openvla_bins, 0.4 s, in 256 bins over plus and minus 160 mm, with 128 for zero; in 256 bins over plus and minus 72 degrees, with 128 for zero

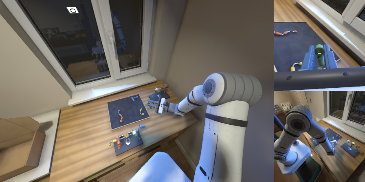R 94 94 718, -86 -16 49, 30 -93 23, 18. Base. Head 52 47. Camera 1547, 0 -68 -73

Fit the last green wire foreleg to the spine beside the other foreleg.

199 105 167 116 137 195 0 128 128 128 128 128
